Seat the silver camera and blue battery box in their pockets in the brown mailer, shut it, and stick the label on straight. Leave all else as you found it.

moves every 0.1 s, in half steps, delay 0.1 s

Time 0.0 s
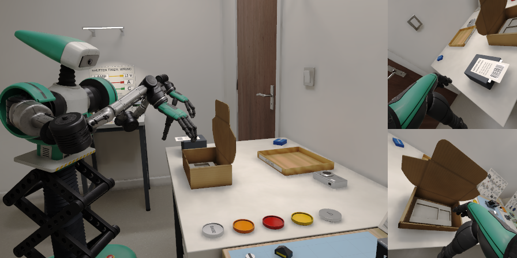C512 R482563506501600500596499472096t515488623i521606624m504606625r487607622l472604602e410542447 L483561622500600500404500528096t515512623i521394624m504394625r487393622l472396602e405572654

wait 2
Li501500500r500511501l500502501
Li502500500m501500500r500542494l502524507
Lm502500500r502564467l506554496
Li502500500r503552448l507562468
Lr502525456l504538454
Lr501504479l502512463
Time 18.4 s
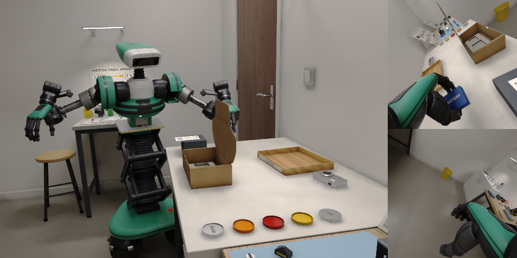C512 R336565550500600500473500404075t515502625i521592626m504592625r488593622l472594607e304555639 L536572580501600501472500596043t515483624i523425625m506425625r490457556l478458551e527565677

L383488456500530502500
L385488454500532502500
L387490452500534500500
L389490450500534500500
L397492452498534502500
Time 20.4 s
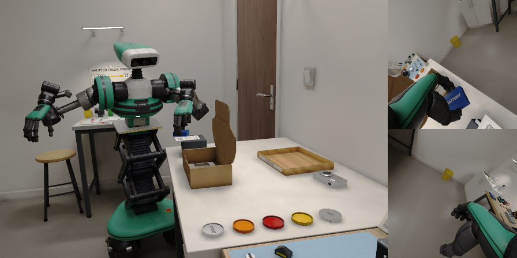C512 R337565546500600500476500403075t515502625i521592626m504592625r488593622l472594607e302555634 L484568557501600501525499597043t515483624i523425625m506425625r490457556l478458551e505560652

B501476522
B501473525
B502470528
B502468530
B502465533
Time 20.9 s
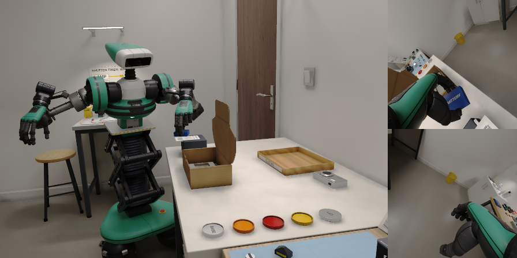C512 R339565534500600500485500401075t515502625i521592626m504592625r488593622l472594607e297555619 L484568558501600501517499599043t515483624i523425625m506425625r490457556l478458551e498560654

B502462536
B503459539
B503456541
B504454543
B504452546
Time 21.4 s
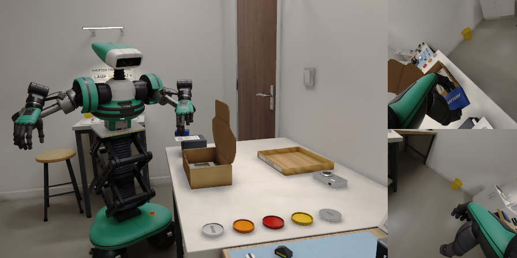C512 R343565518500600500496500400075t515502625i521592626m504592625r488593622l472594607e291555594 L485568559501600501505499600043t515483624i523425625m506425625r490457556l478458551e485560656

B504450548
B504447550
B504445551
B504443554
B505441555
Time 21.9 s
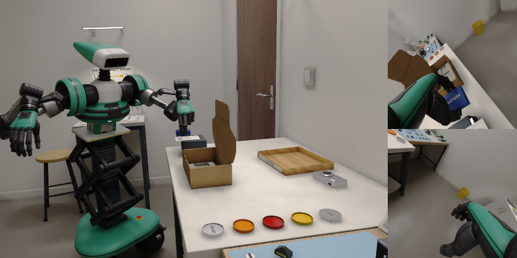C512 R354565493500600500515500401075t515502625i521592626m504592625r488593622l472594607e288555561 L486568560501600501486499599043t515483624i523425625m506425625r490457556l478458551e469560656

B506439557
B506438558
B505437560
B505436561
B506434562
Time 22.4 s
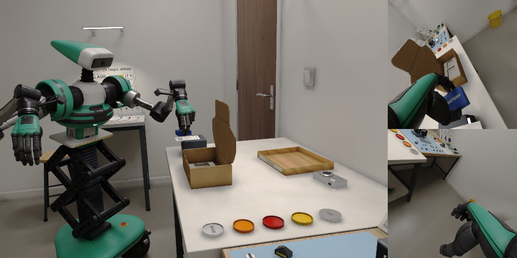C512 R369565471500600500534500406075t515502625i521592626m504592625r488593622l472594607e293555521 L486568561501600501468499595043t515483624i523425625m506425625r490457556l478458551e450560651

B506433563
B506432564
B506432565
B507431565
B507431565
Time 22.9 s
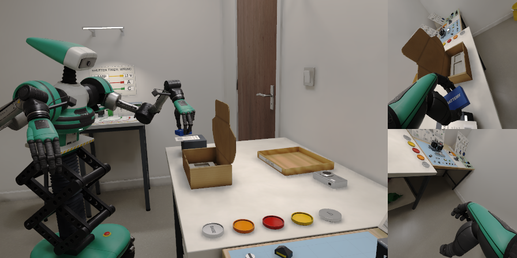C512 R393565448500600500554500416075t515502625i521592626m504592625r488593622l472594607e308555480 L486568563500600501447499585043t515483624i523425625m506425625r490457556l478458551e430560643

B507430565
B506430566
B506430566
B506431566
B507431565
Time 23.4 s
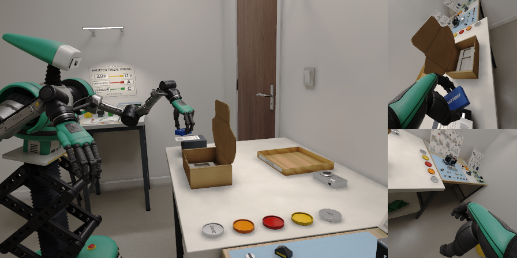C512 R426565430500600500574500433075t515502625i521592626m504592625r488593622l472594607e332555441 L486568565500600501427499568043t515483624i523425625m506425625r490457556l478458551e413560629

B507432565
B506432564
B506433563
B506434562
B506435561
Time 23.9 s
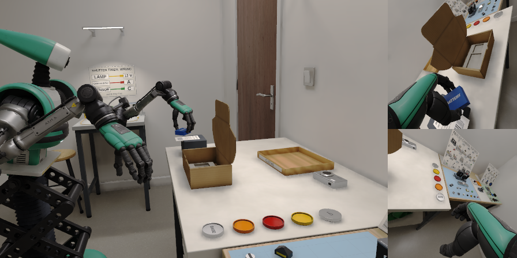C512 R458565421500600500588500452075t515502625i521592626m504592625r488593622l472594607e365555410 L485568567500600501413499549043t515483624i523425625m506425625r490457556l478458551e399560612

B506436560
B506438559
B505439558
L500500502 B505441556
B505443554
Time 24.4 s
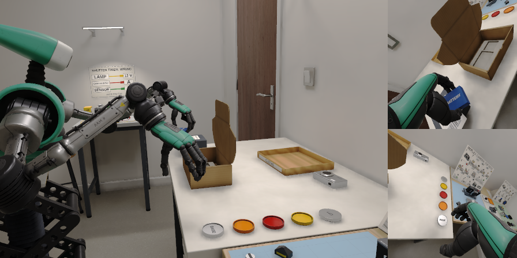C512 R490565421500600500596500472075t515502625i521592626m504592625r488593622l472594607e401555389 L484568568499600501404499529043t515483624i523425625m506425625r490457556l478458551e391560593

B504445552
B504446551
B504448549
B504451546
B503453544
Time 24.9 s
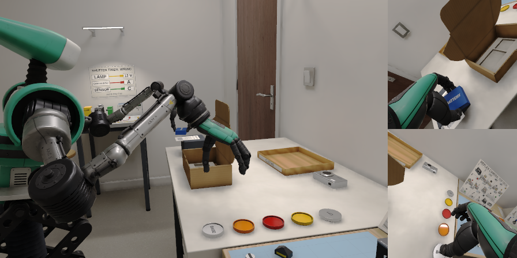C512 R514565425500600500599500489075t515502625i521592626m504592625r488593622l472594607e435555378 L483568569499600501401499512043t515483624i523425625m506425625r490457556l478458551e386560576

B503456542
B503458539
B503461536
B502464534
B502467532
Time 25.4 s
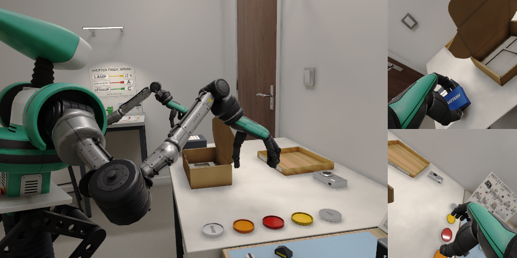C512 R537565432500600500600500506075t515502625i521592626m504592625r488593622l472594607e463555373 L482568570499600501400499495043t515483624i523425625m506425625r490457556l478458551e386560562

B502469529
B502472526
B501476523
B501479520
B501482517
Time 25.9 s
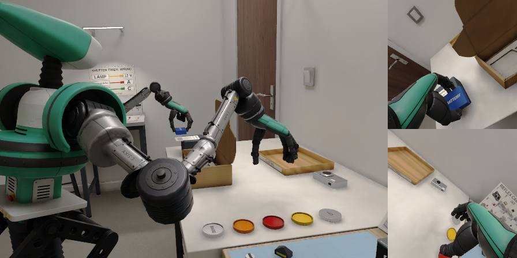C512 R550565439500600500599500516075t515502625i521592626m504592625r488593622l472594607e482555373 L482568570499600501401499485043t515483624i523425625m506425625r490457556l478458551e386560553

B501485514
B500488511
B500491508
B500494505
hold
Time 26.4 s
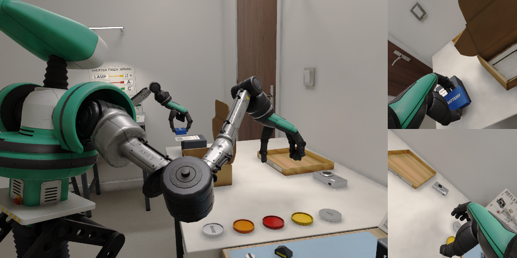C512 R556565443500600500598500521075t515502625i521592626m504592625r488593622l472594607e491555373 L481568570499600501402499480043t515483624i523425625m506425625r490457556l478458551e387560548

hold
hold
R516502510 L504500480
R536508523 L513500456
R559514539500498500500 L525500427500502500500e508498496
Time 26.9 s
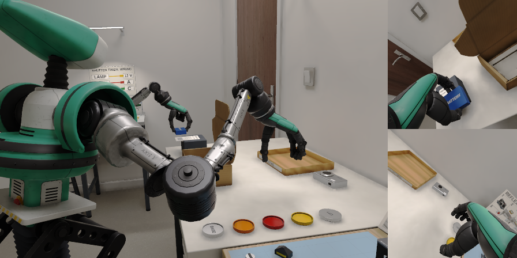C512 R557565444500600500598500521075t515502625i521592626m504592625r488593622l472594607e493554373 L481568569499600501402499480043t515483624i523425625m506425625r490457556l478458551e387560548

R577518554500496500500 L532502405e514496494
R589520560 L534502393500502500500
R593520558502498498500e543336553 L534502387
R599520558e538342589 L536500383500502500500
R603520566502498496500e538388623 L539502377500502500500
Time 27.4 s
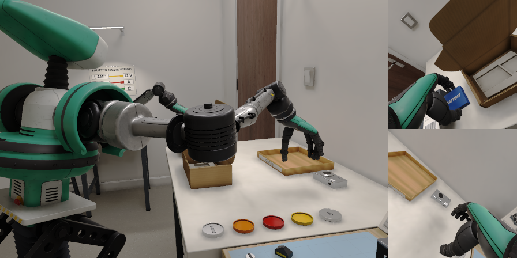C512 R574570455499600499597501523075t515502625i521592626m504592625r488593622l472594607e504525381 L489569548499600501402499481043t515483624i523425625m506425625r490457556l478458551e392561544

R605522574502496496500 L541502375500504498500
R605524574 L541502375e547484467
R591526566502498496500 L536502383e540458483
R573526555502498496500 L532502393500502500500e538442493
R553530541 L530510405498504500500e534444491
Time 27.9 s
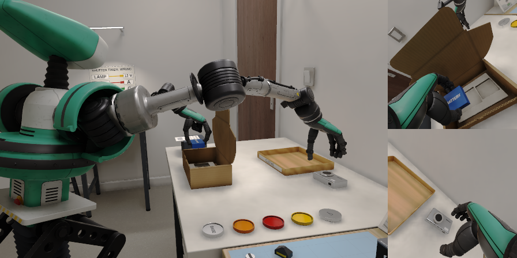C512 R603576473499600499597501526075t515502625i521592626m504592625r488593622l472594607e513512417 L500570513500600502401500483043t515483624i523425625m506425625r490457556l478458551e404558536

R530538523502498498500 L530528421e530456487
R512536508 L527546443e520468488
R504522500 L517564470e508480500
L508566492e498486508
L502558502e494490512
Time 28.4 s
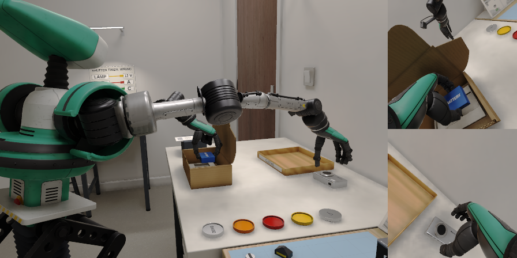C512 R610584479500600499596500527075t515502625i521592626m504592625r488593622l472594607e513523431 L507579495500600501401500485043t515483624i523425625m506425625r490457556l478458551e411547533

L500542504e496490508
L498522502500500500500
hold
hold
hold
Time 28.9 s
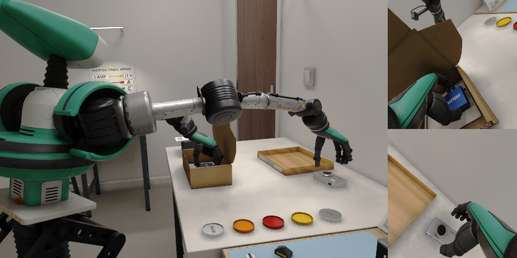C512 R610584479500600500596500527075t515502625i521592626m504592625r488593622l472594607e513523431 L508588495500600501401500485043t515483624i523425625m506425625r490457556l478458551e410545535

hold
L500508502
L500516504500502500500e498496504
L500520504e500490506
L500518502e500490504
L500518500e500498502
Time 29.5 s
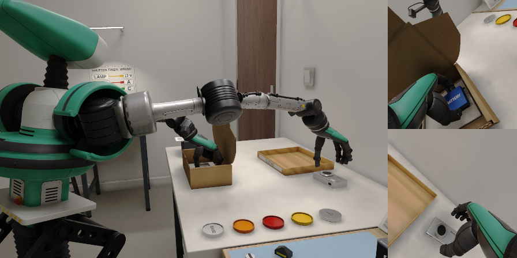C512 R610584479500600500596500527075t515502625i521592626m504592625r488593622l472594607e513523431 L508592496500600501401500486043t515483624i523425625m506425625r490457556l478458551e410545535

L500514500t501487498i500506499m499507499
L498510500t500496500i500502500m500502500
Lt500501500i500499500m500499500
Lt500501500i500498500
Lt500501500i500498500m500498500
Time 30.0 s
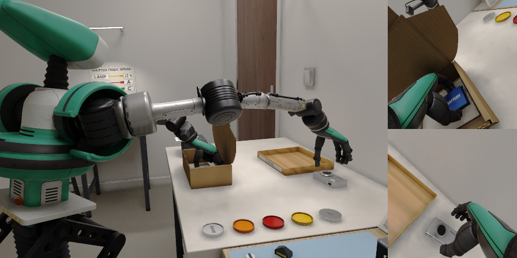C512 R610584479500600500596500527075t515502625i521592626m504592625r488593622l472594607e514523431 L508594496500600501401500486046t515485624i524424625m506424625r490457556l478458551e410545536

Lt500502500i500497500m500497500
Lt500504500i500493500m500494500r500501501l500501501
Lt500504500i500492500m500494500r500501502l500500503
Lt500502500i500492500m500494500r500502506l500501504
Lr500501504l501502506
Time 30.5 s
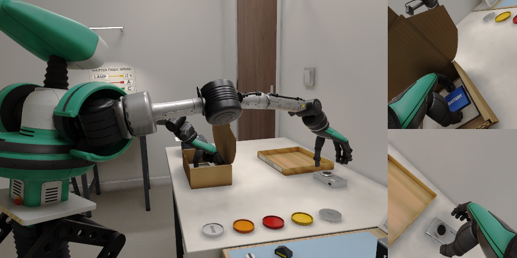C512 R610584479500600500596500527075t515502625i521592626m504592625r488593622l472594607e514523431 L508594496500600501401500486056t515489624i524418625m506418625r490458557l478458553e410545536

Lm500497500r500501507
Lr500501505l501500502
Li500499500r500501503l500500502
Lr500500502
Lt500496500i500501500m500501500l501501501
Lt501491500i500504500m500504500r500500499l501500499
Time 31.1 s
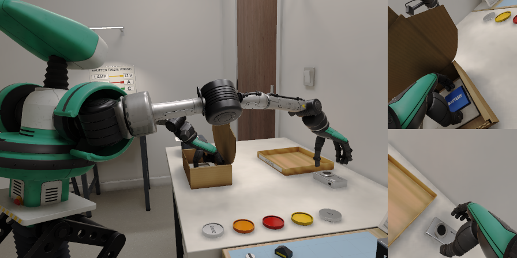C512 R610584479500600500596500527075t515502625i521592626m504592625r488593622l472594607e514523431 L508594496500600501401500486059t515489624i524415625m506416625r490460565l478460559e410545536

Lt501486499i500507500m500507500r500500497l501500497
Lt501489499i500507500m500506499
Lt500496500i500504500r500500497l501500498
Lt500502500i500501500m500501500r500500497l501499498
Lm500500501r500499498l500499498
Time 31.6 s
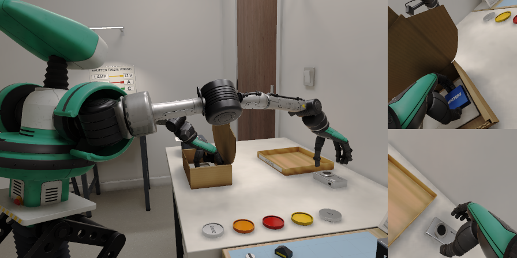C512 R610584479500600500596500527075t515502625i521592626m504592625r488593622l472594607e514523431 L508594496500600501401500486045t516481624i524420625m506421625r490460563l479460556e410545536

R500502500 Ll500499500
R500514498 L498498498t500499500m500500499r500500501l500501501
R498528496500502500500 L498492498t500499500i500499500l500501501
R498540494e502510506 L500480500t500500501i500498500m500499499
R498544496e500508518 L500464502t500501500i500497500m500498500
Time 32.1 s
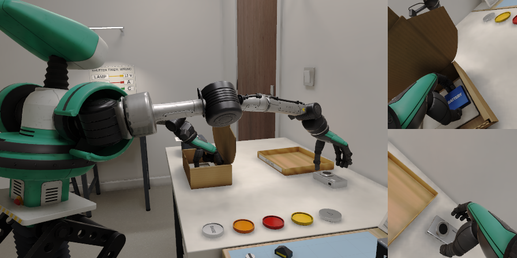C512 R610588478500600500597500526075t515502625i521592626m504592625r488593622l472594607e514524431 L508593496500600501401500486047t515482624i524420625m506420624r490460562l478460556e410545536

R498540498e497504530 L498440500t500505500i500496500m500496500r500500501l501500501
R500532498t500502500i500498500m500497500r500497500l500498501e493504534 L492422506t500497500i500503500m500502501r500500504l501501504e498444514
R502514500t500504500i500496500m500495500r500495500l500496502e496502524 L475420530496494496500t500494500i500510500m500509501e473444537
R500504500i500496500m500495500 L455430557490486492500t500489500i500512500m500511501e443468561
Rt500504500i500496500m500495500r500495500l500496501 L438450587482478488500t500496500i500511500m500511500l500500501e414498574
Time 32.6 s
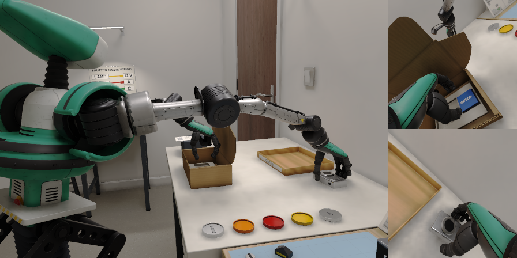C512 R610596478500600500597500526070t515504625i521589626m504588625r488589622l472591609e512526437 L504576500502600499401502483041t515480625i524424625m506424625r490460566l479461559e408535539

Rt500504500i500496500m500495500r500495500l500494500 L432464609478474484500t500496500i500505500m500505500e392512576
Rt500504500i500496500m500495500r500495500 L432474619478472482500t500499500i500501500m500501500e383520568
Rt500504500i500496500m500495500r500495500l500495500 L432478617476472484500t500493498i500502499m500502499r500500499l500500499e381522554
Rt500504500i500495500m500495500r500495500l500495500 L432478617476472484500t500499500i500501500m500501500r499500500l500499500e379520542
R500496500t500504500i500495500m500501500r500495500l500494500 L430478617478472484500t500494498i500504499m500504499r500500499l500500499e381516530
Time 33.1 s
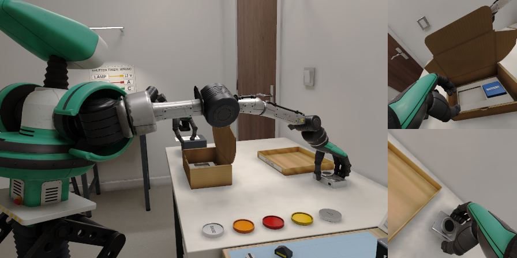C512 R610596478500600500597500526058t515510625i521583626m504582625r488582622l472583609e512526437 L488568527520597483409511459026t515473624i524432625m506431625r490460566l479461559e381537557

R500484500t500504500i500495500m500502500r500495500l500495500 L430478615478472484500t499502501i500500501m500501501r500500501l500500501e384514518
R500466500t500499500i500495500r500495500l500494500 L432478615478472484500t500497500i500501500m500502500r501500500l501500500e390510508
R500446498t500504500i500498500m500497500r500499500l500499500e502472482 L432478615476472484500t500503501i500499501m500499501r500500501e396504500
R498438498t500511499i500496499m500494499r500498500l500499500 L432480615476472484500m500499500e402502494
R500444500t501518498i500493499m500492499r500498500 L432476613478472482500m500499500
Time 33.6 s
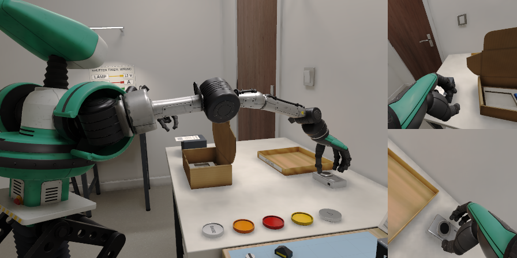C512 R610590478500600499597500526053t515512625i521577626m504582625r488576622l472576609e513522436 L472562554538588473423514437023t515472624i524433625m506434625r490460566l479461559e351540561

R500460500t500502500i500495500m500497500r500495500l500494500 L432478613478472482500
R500478500t499502501i500497501m500496501r500495500 L432480615478472484500
Rt499501501i500497501m500496501r500495500l500495500 L434478613478472484500
Rt500504500i500495500m500495500r500495500l500495500 L434478613478472484500
Rt500505500i500493500m500494500r500495500l500495500 L434480611478472484500e458490485
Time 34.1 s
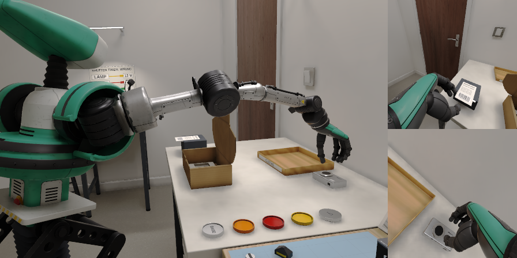C512 R610581478500600500597500526033t515523625i521570626m504573626r488570622l472570609e512517434 L453555586561573469446510416026t515474624i524432626m506433625r490460566l479461559e331540557

Rt500505500i500494500m500494500r500495500l501495500 L436480605480474484500e466490487
Ri500494500m500495500r500495500l501495500 L442480595482476484500e478494492
Rt500505500i500494500m500494500r500495500l500495500 L457486571486480488500
Rt500505500i500494500m500494500r500495500l500495500 L471490547490486492500
Rt500505500i500494500m500495500r500495500l500495500 L486496524
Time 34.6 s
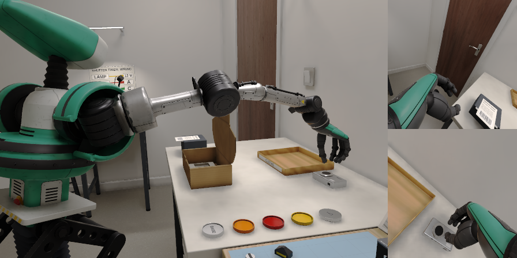C512 R610581478500600500597500526018t515530625i521561626m504564626r488562622l472562609e512518434 L439550610576559473466501406026t515474624i524432626m506433625r490460566l479461559e324539555

Rt500505500i500493500m500494500r500495500l500495500
Rt500505500i500493500m500494500r500495500l500495500 L500498500500500500500
Rt500505500m500494500r500494500l500495500
Rt500499499i500504499m500502499r500503500l500504500
Rt500492500i500513500m500509500r500509499l500512500
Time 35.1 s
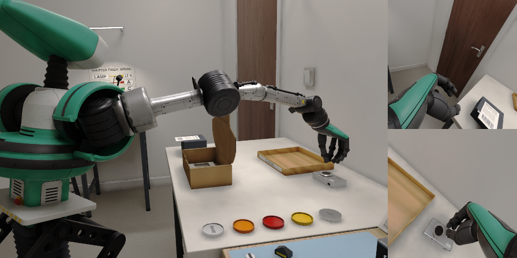C512 R610581478500600500597500526001t515537625i521552626m504556626r488554622l472555609e512518434 L438549612577558473467501406026t515474624i524432626m506433625r490460566l479461559e324539554

R498502500t500485500i500518501m500514500r500515500l500513500
R498504500t500482500i500519500m500515500r500516500l500514500
R500504498t500482500i500519499m500516500r500517500l499517500
R500504498500502500500t500482500i500519499m500518500r500520500l499521500
R498504500t500483500i500517500m500518500r500519500l501517499
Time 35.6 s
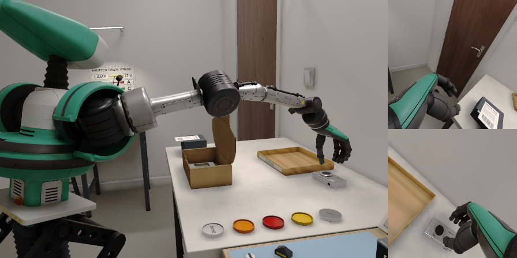C512 R610582478500600500597500526046t515516625i521578626m504577625r488576622l471578610e512518434 L438549612577558473467501406026t515474624i524432626m506433625r490460566l479461559e324539554

R498504500i500511500
R498504500l501505498
R500504498
R500504500
R500504500
